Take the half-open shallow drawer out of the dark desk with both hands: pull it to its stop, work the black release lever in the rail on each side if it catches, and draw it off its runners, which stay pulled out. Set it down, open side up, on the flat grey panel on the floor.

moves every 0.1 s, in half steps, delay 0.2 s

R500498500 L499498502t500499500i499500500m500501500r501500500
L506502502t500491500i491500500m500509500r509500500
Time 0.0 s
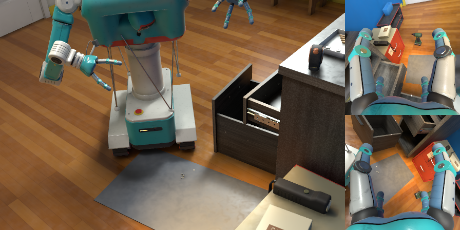C537 R422718613585552498486518403126t500427623i572500623m500572623r428500623e346738658 L540671625478547414408461502126t500573623i573500623m500427623r427500623e587671729

L514508505504502501500t500488500i488500500m500512500r512500500
R501496503 L529522507509506501500t500489500i489500500m500511500r511500500
L545538509513510502500t500492500i489500500m500511500r511500500
L560552512517512504500t500494500i489500500m500511500r511500500
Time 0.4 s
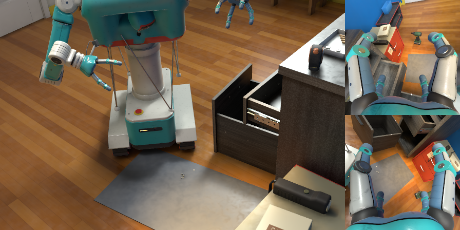C537 R422718613585552498486518403126t500427623i572500623m500572623r428500623e346738658 L543674626476550417408461503110t500562623i562500623m500438623r438500623e586672731

L569562516521514505500t500495500i489500500m500511500r511500500
L574568519524514504500t500495500i489500500m500511500r511500500
L576570520524516504500t500494500i496500500m500504500r504500500e497510505
L575572522524516504500t500492500i496500500m500504500r504500500e500506500
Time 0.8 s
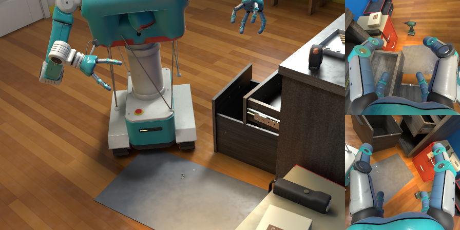C537 R422718613585552498486518403126t500427623i572500623m500572623r428500623e346738658 L559690629465563430410457506089t500554624i548500623m500452623r452500623e585678736

R500498500 L572574522525516502500t500492500i496500500m500504500r504500500e504504491
L572574522523516501500t500499500i493500499m500507499r507500499e507500483
L571576524523516501500t500489499i477500496m500523496r523500496
L568576524522514503500t500497500i499500500m500501500r501500500
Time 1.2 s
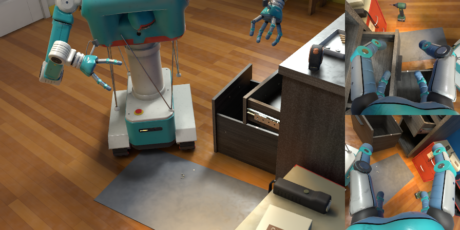C537 R422719613585552498486518403126t500427623i572500623m500572623r428500623e346738658 L573705634457572445412453508078t500547624i544500623m500456623r456500623e585679734

L568576524522514503500t500488498i489500498m500511498r511500498
L564570524519512501500t500502500i510500501m500490501r490500501
L554560520514508500500i508500501m500492501
L540544515509506501500
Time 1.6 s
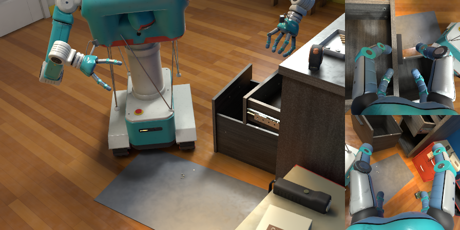C537 R422718613585552498486518403126t500427623i572500623m500572623r428500623e346738658 L588722639450578462414450510059t500538623i534500622m500466622r466500622e587679727

L527530511507504500500
L514514507i502500500m500498500e503496488
L505504503e501492498
hold
